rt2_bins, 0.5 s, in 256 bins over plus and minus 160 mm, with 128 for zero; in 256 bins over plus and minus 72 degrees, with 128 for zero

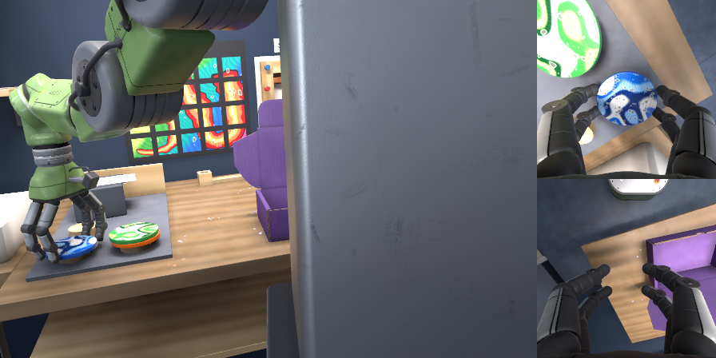R 485 -153 170, 7 7 -99, -1 100 7, 44, tips 18 -30 146, 18 30 146, -18 30 146, -18 -30 146. L 387 506 36, 0 0 -100, -90 43 0, 79, tips 19 49 147, 18 -46 147, -18 -47 147, -18 47 147. Base. Camera -301 132 320, 97 1 -26, 0 -100 -6

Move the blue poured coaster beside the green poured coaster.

0 128 128 128 128 128 128 165 128 128 128 128 128 128 128 128 128 128 128 128 129 124 146 128 128 128 133 128 119 127 128 139 126 128 139 126 128 115 126 128 128 128
